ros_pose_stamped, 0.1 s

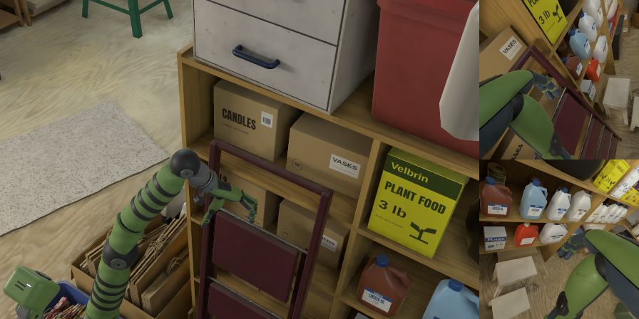R 611 -236 1458, 0 0 -100, 100 0 0, 118, tips 15 -28 141, 23 110 144, 6 110 144. L 482 236 1533, 0 0 -100, -100 0 0, 118, tips 15 27 141, 23 -110 144, 6 -110 144. Camera 284 -763 2702, 16 72 -67, 98 -20 2
right_pose: {position: {x: 0.6114, y: -0.2357, z: 1.4584}, orientation: {x: -0.707, y: -0.707, z: 0.001, w: 0.001}}
right_gripper: {position: 0.1181}
right_thumb: {thumb_x: 0.0151, thumb_y: -0.0277, thumb_z: 0.1408}
right_index: {index_x: 0.0232, index_y: 0.1102, index_z: 0.1438}
right_middle: {middle_x: 0.0062, middle_y: 0.1104, middle_z: 0.1438}
left_pose: {position: {x: 0.4816, y: 0.2360, z: 1.5333}, orientation: {x: 0.707, y: -0.707, z: -0.001, w: 0.001}}
left_gripper: {position: 0.1181}
left_thumb: {thumb_x: 0.0151, thumb_y: 0.0275, thumb_z: 0.1409}
left_index: {index_x: 0.0231, index_y: -0.1102, index_z: 0.1438}
left_middle: {middle_x: 0.0061, middle_y: -0.1103, middle_z: 0.1437}

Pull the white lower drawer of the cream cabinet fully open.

right_pose: {position: {x: 0.6121, y: -0.2359, z: 1.4846}, orientation: {x: -0.707, y: -0.707, z: 0.000, w: 0.000}}
left_pose: {position: {x: 0.4814, y: 0.2357, z: 1.5597}, orientation: {x: 0.707, y: -0.707, z: 0.000, w: 0.000}}
